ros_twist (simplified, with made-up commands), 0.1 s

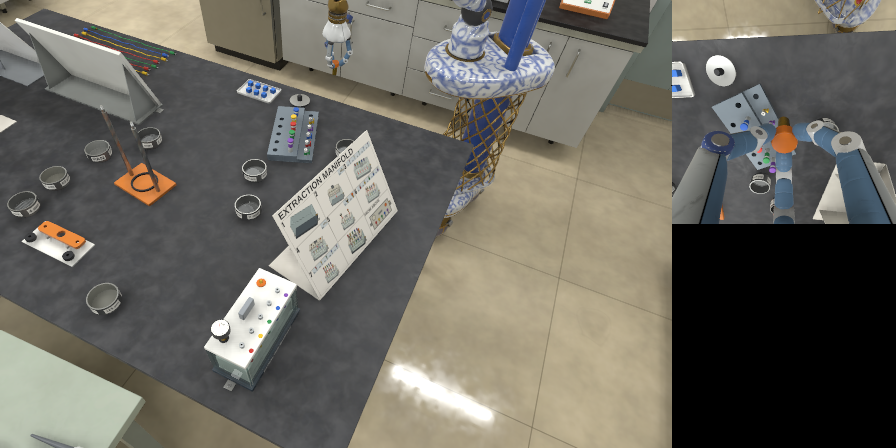R 648 90 1064, 1 0 -100, -24 97 0, 21, tips 0 -18 146, 16 9 146, -16 9 146. Base. Camera 1120 1424 1924, -22 -59 -78, -95 31 4

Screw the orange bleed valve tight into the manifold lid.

twist: {linear: {x: 0.000, y: 0.000, z: 0.000}, angular: {x: 0.00, y: 0.00, z: 0.00}}
gripper: {position: 0.006}
thumb: {thumb_x: 0.000, thumb_y: 0.000, thumb_z: 0.000}
index: {index_x: 0.000, index_y: 0.000, index_z: 0.000}
middle: {middle_x: 0.000, middle_y: 0.000, middle_z: 0.000}
cmd_vel: {linear: {x: -0.104, y: 0.124}, angular: {z: -0.02}}
